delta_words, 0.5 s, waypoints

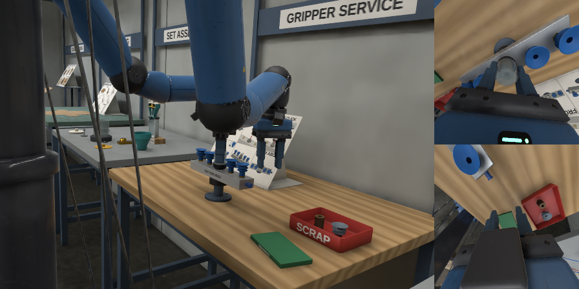R 153 218 947, 0 100 0, 98 0 18, 39. L 24 250 1134, 0 100 0, 11 0 99, 42. Base. Camera 387, 1 18 98, 100 -5 0

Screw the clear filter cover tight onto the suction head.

R right 0 tipaway 0 L left 1 down 1 cw 63 close 12 B500500501
